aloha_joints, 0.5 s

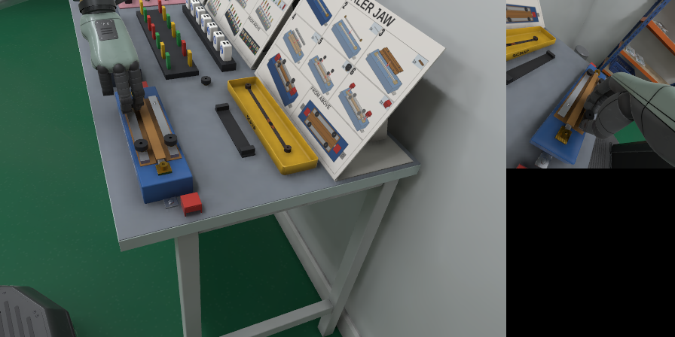R joints -19 17 77 -35 -108 109, 553 36 876, 0 0 -100, -12 -99 0, 23, tips 18 36 148, 31 76 149, 7 78 149, -14 52 68. Torso joints 789. Base. Camera 375 -690 1361, 42 61 -68, 86 -51 7
[-0.331, 0.288, 1.338, -0.606, -1.879, 1.908, 0.20, 0.018, 0.036, 0.148, 0.031, 0.076, 0.149, 0.007, 0.078, 0.149, -0.014, 0.052, 0.068, 0.789, 0.000, 0.000, 0.000]

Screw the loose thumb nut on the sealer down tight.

[-0.336, 0.122, 1.561, -0.645, -1.626, 1.456, 0.22, 0.019, 0.034, 0.148, 0.031, 0.078, 0.149, 0.009, 0.079, 0.150, -0.013, 0.049, 0.079, 0.789, 0.000, 0.000, 0.000]
